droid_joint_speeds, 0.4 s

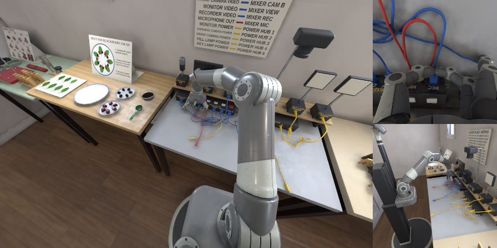R joints -9 48 28 78 -49 65 -57, 683 285 22, 14 -3 -99, 10 99 -1, 0, tips 0 -12 158, 30 106 171, 0 8 160, -30 99 175. Torso joints 659. Base. Head 16 52. Camera 12 178 701, 59 17 -79, 28 -96 0

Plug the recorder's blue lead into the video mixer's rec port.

[-0.02, 0.03, -0.01, -0.06, -0.02, 0.05, -0.05, 1.00, 0.000, 0.005, -0.005, 0.000, -0.010, 0.005, 0.000, -0.005, -0.007, 0.000, 0.013, -0.006, 0.000, -0.001, 0.000, 0.001, 0.00, 0.00]
